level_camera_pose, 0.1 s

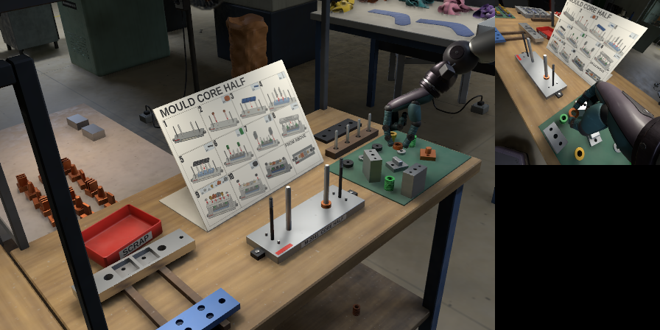R 330 580 1075, -13 93 -35, -94 -1 34, 10, tips 15 28 124, 16 62 126, 6 44 66, -10 41 59, -21 40 54. Base. Camera 702, -3 50 86, 100 6 0
R582645519487593465406499534010t500500500i500500500m500500500r500500500l500500500 B500500500

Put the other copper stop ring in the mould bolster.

R571633511487593465406500534000t501508498i501492497m500500499r499501499l500501499
